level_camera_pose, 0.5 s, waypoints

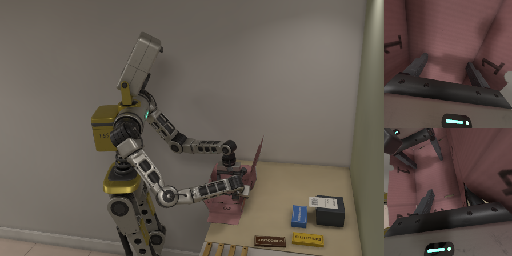R 148 1045 1632, 12 71 70, 96 9 -25, 71. L 120 1082 1781, 0 100 0, -97 0 24, 93. Base. Camera 1897, -2 39 92, 100 6 0
R537761658512571570596509475071 L530770695500600500403500524093 B500500500

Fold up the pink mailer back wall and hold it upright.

R543763659514571569597503476016 L530773695499600500403499525093
